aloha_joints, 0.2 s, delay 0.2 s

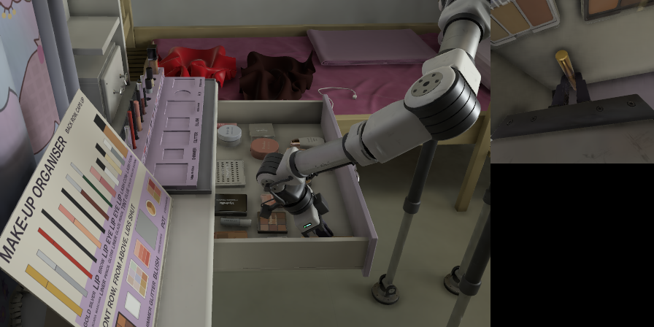R joints -59 80 131 96 88 81 151, 524 132 16, -57 10 -82, -17 -99 -1, 14. Torso joints 665. Base. Camera 884 899 804, -17 -80 -58, -98 20 2
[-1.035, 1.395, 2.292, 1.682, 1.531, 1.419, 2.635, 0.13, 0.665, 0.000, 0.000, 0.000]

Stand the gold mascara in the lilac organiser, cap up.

[-1.074, 1.510, 2.201, 1.813, 1.493, 1.422, 2.566, 0.09, 0.665, 0.000, 0.000, 0.000]
